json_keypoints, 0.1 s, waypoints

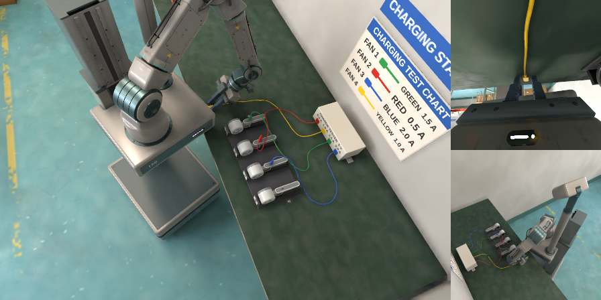R 77 282 17, -23 -63 -74, 94 -35 0, 24. Base. Camera 592 -161 991, -30 32 -90, 65 76 6
{"arm": {"points": [105.2, 357.7, 105.8, 56.6, 289.5, 17.1, 97.9, 274.1, 17.2]}, "base": [0.0, 0.0, 0.000]}

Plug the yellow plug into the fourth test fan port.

{"arm": {"points": [104.6, 357.4, 107.1, 56.3, 289.5, 18.0, 97.7, 274.2, 18.1]}, "base": [0.1, 0.0, 0.000]}
